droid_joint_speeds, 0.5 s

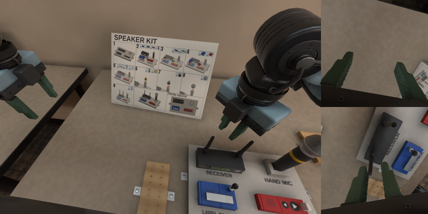R joints 125 38 -79 121 -80 100 138, 408 -132 193, 1 0 -100, -80 -60 0, 23. L joints 133 73 -85 120 102 -103 -42, 415 360 212, 0 0 -100, 100 0 0, 69. Torso joints 364. Base. Camera 207 11 482, 66 9 -75, 13 -99 0

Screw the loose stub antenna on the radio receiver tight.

[0.20, 0.74, 0.06, -0.03, 0.18, 0.21, -1.25, 0.79, -0.05, 0.00, 0.06, 0.00, -0.01, -0.02, 0.00, 0.37, -0.002, 0.000, 0.000, 0.000]
